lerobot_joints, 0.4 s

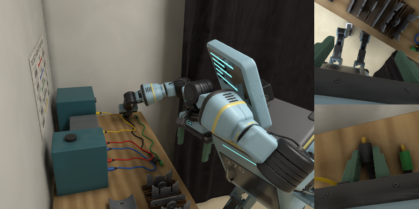R joints 104 115 -91 88 -122 72 91, 171 -854 876, -20 -58 -79, -95 30 2, 22. L joints 150 1 -76 89 -60 103 -85, 359 -69 1132, 0 0 -100, 0 -100 0, 110. Torso joints 357. Base. Camera 898 439 1615, -55 -73 -41, -81 58 4
{"right_j1.pos": 104.0, "right_j2.pos": 114.8, "right_j3.pos": -91.0, "right_j4.pos": 87.6, "right_j5.pos": -121.7, "right_j6.pos": 71.8, "right_j7.pos": 91.0, "right_grip.pos": 20, "left_j1.pos": 150.1, "left_j2.pos": 1.0, "left_j3.pos": -76.5, "left_j4.pos": 89.0, "left_j5.pos": -60.0, "left_j6.pos": 102.7, "left_j7.pos": -84.9, "left_grip.pos": 100, "t1.pos": 356.7, "forward.pos": 0.0, "left.pos": 0.0, "turn_left.pos": 0.0}

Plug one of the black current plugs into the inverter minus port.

{"right_j1.pos": 104.0, "right_j2.pos": 117.0, "right_j3.pos": -76.9, "right_j4.pos": 88.0, "right_j5.pos": -121.8, "right_j6.pos": 83.8, "right_j7.pos": 83.0, "right_grip.pos": 0, "left_j1.pos": 150.0, "left_j2.pos": 1.0, "left_j3.pos": -76.5, "left_j4.pos": 89.0, "left_j5.pos": -60.0, "left_j6.pos": 102.6, "left_j7.pos": -84.9, "left_grip.pos": 100, "t1.pos": 357.4, "forward.pos": 0.0, "left.pos": 0.0, "turn_left.pos": 0.0}
